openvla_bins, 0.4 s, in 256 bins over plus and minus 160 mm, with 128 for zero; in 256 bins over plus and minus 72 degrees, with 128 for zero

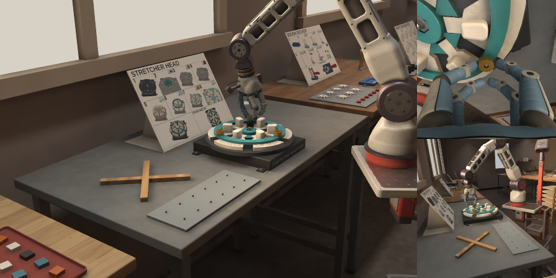R 164 -90 1687, 22 87 44, -48 -29 83, 31, tips 17 -23 146, 18 23 146, -18 9 142, -18 -9 142. Base. Camera 584, -2 -94 -34

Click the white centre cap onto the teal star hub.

128 117 127 128 128 128 64 128 128 128 128 127 129 128 138 131 128 118 131 128 128 128
